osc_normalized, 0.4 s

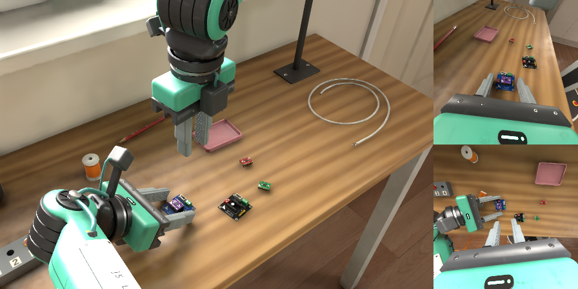R 550 -151 148, 2 3 -100, -56 -83 -4, 25. L 579 -131 15, -51 -67 -53, -79 61 -1, 53. Camera 469 288 565, 8 -72 -69, -99 -14 4

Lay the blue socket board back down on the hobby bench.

[0.001, -0.001, -0.001, 0.000, 0.000, 0.000, 0.54, 0.002, 0.003, 0.051, 0.003, 0.001, -0.004, -0.16]
